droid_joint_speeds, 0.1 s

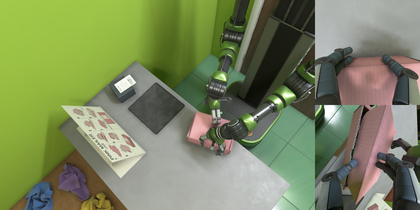R joints -23 4 99 -4 -110 -26, 494 -23 118, 35 39 -85, 57 63 53, 42, tips 0 -31 145, 12 30 146, -12 26 146. L joints -14 13 76 34 -58 102, 616 50 67, 30 4 -95, 25 -97 4, 70, tips 0 44 146, 12 -42 146, -12 -43 146. Torso joints 758. Base. Camera 948 182 1304, -24 -37 -90, -68 72 -12

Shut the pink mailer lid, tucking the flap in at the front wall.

[0.02, -0.04, 0.02, 0.00, 0.01, -0.06, 0.65, 0.000, -0.023, 0.000, 0.000, 0.020, 0.000, 0.000, 0.017, 0.004, 0.00, 0.00, 0.00, 0.00, 0.00, 0.00, 0.45, 0.000, 0.000, 0.000, 0.000, 0.000, 0.000, 0.000, 0.000, 0.000, 0.000, 0.000, 0.000, 0.00]
